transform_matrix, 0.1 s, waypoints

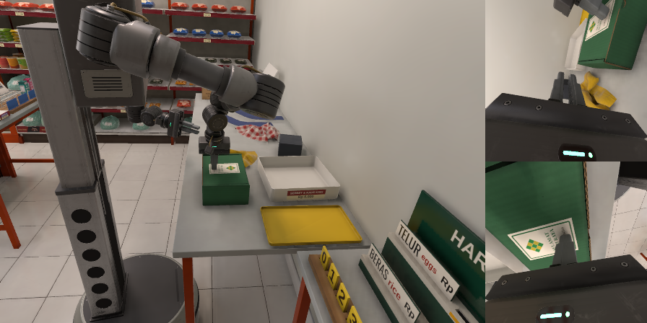R 349 -36 96, 3 17 -98, -99 15 0, 0. L 304 150 172, 85 -51 -14, -15 2 -99, 10. Base. Camera 182 -997 635, 25 85 -47, 97 -25 5
right matrix: -0.144 -0.989 0.026 0.349 -0.974 0.147 0.172 -0.036 -0.174 0.000 -0.985 0.096; gripper: 0.000
left matrix: -0.507 -0.153 0.848 0.304 -0.860 0.022 -0.510 0.150 0.059 -0.988 -0.143 0.172; gripper: 0.010
base: 0.000 0.000 0.000

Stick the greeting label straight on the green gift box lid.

right matrix: -0.141 -0.990 0.025 0.348 -0.974 0.143 0.175 -0.036 -0.177 0.000 -0.984 0.093
left matrix: -0.507 -0.153 0.848 0.305 -0.860 0.022 -0.510 0.149 0.059 -0.988 -0.143 0.170
